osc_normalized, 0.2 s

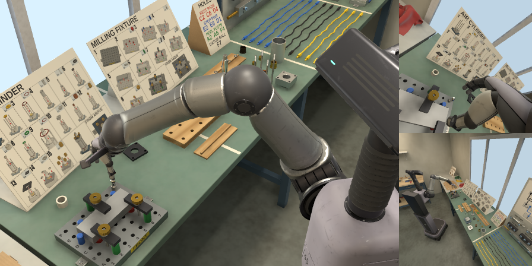R 520 -352 1034, 1 0 -100, 40 -92 0, 60, tips 12 3 104, 20 75 105, 5 75 106, -8 34 55. Base. Camera 423 474 1819, -12 -75 -65, -99 17 -1

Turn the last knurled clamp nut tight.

[0.003, -0.001, 0.001, 0.000, 0.000, 0.000, -0.48, 0.000, 0.000, 0.000, 0.000, 0.000, 0.000, 0.000, 0.000, 0.000, 0.000, 0.000, 0.000, 0.000, 0.000, 0.000]
